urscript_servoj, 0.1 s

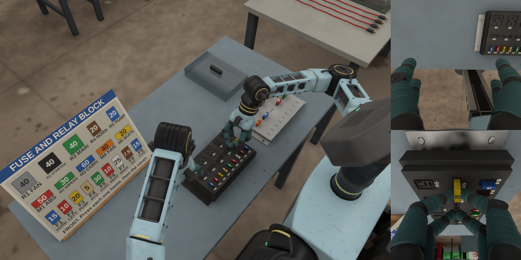R joints 63 55 -66 119 -89 76 60, 413 -98 78, 1 45 -89, -100 1 0, 2, tips 18 -7 130, 19 11 130, -19 5 130, -19 -5 129. L joints 121 57 -92 117 -64 103 -28, 378 203 254, 0 0 -100, 0 -100 0, 112, tips 19 66 131, 19 -66 131, -19 -66 131, -19 66 131. Torso joints 695. Base. Camera 96 441 1026, 39 -42 -82, -75 -66 -2
servoj([1.1042, 0.9542, -1.1437, 2.0759, -1.5576, 1.3192, 1.0445]) # right
rq_move(251) # right
set_thumb([0.018, -0.007, 0.130]) # right
set_index([0.019, 0.011, 0.130]) # right
set_middle([-0.019, 0.005, 0.130]) # right
set_ring([-0.019, -0.005, 0.129]) # right
servoj([2.1165, 0.9922, -1.6130, 2.0340, -1.1112, 1.8026, -0.4802]) # left
rq_move(0) # left
set_thumb([0.019, 0.066, 0.131]) # left
set_index([0.019, -0.066, 0.131]) # left
set_middle([-0.019, -0.066, 0.131]) # left
set_ring([-0.019, 0.066, 0.131]) # left
set_torso([0.695])
set_base([0.000, 0.000, 0.0000])

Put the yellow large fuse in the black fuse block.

servoj([1.1021, 0.9546, -1.1429, 2.0774, -1.5552, 1.3175, 1.0445]) # right
rq_move(255) # right
set_thumb([0.018, -0.005, 0.129]) # right
set_index([0.019, 0.008, 0.129]) # right
set_middle([-0.019, 0.001, 0.128]) # right
set_ring([-0.019, -0.002, 0.128]) # right
servoj([2.1172, 0.9905, -1.6124, 2.0314, -1.1102, 1.8040, -0.4807]) # left
set_base([0.000, 0.000, 0.0001])
